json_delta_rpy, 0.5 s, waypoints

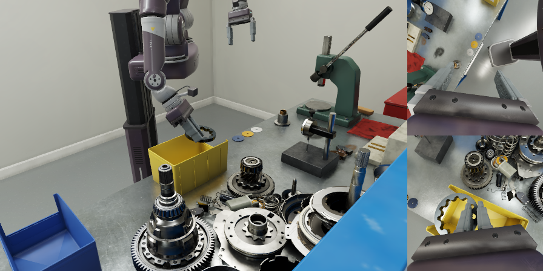R 171 -478 167, 56 -12 -82, -19 -98 1, 15. L 343 5 390, 5 -33 -94, -89 41 -19, 94. Camera 238 -1341 597, -5 89 -44, 100 4 -4

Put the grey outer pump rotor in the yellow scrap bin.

{"right": {"position": {"x": -2.1, "y": -2.4, "z": -97.5}, "rotation": {"roll": -0.1, "pitch": -0.1, "yaw": -0.1}, "grip": 0.00}, "left": {"position": {"x": -0.3, "y": 0.2, "z": -0.1}, "rotation": {"roll": -0.1, "pitch": 0.0, "yaw": 0.0}}}
